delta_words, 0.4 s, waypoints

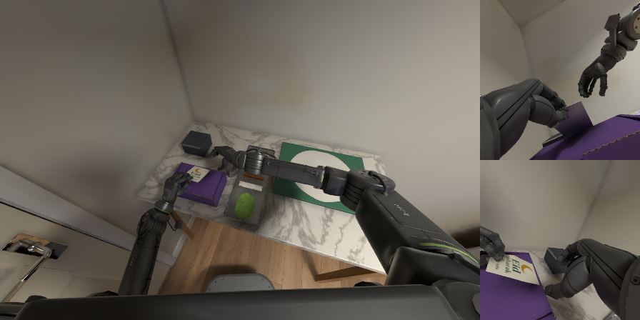R -96 506 409, -55 83 12, -44 -41 80, 48, tips 13 9 105, 17 69 105, 3 70 105, -10 70 102, -23 72 92. L -196 529 342, 49 37 79, -1 91 -42, 0, tips 13 -35 104, 18 -43 105, 4 -45 105, -10 -45 101, -23 -43 91. Base. Head -2 50. Camera 656, 0 77 64, 100 0 0

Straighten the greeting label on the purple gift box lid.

R right 0t500500500i500501500m500501500r500500500l500500499 L left 1 down 7 near 2 tipaway 0t501492497i498507496m499503498r500500500l500500500 B500500500 E500500
